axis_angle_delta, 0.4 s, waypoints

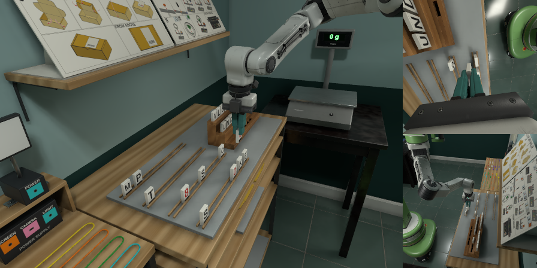R 682 -102 134, 0 0 -100, -99 12 0, 9. Base. Camera 511 656 520, 33 -83 -46, -94 -35 -4

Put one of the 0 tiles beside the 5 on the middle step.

position: 0.0 -15.4 0.4; rotation: -0.64 0.14 -0.76 0.1; gripper: 0.0
base: 0.0 0.0 0.0
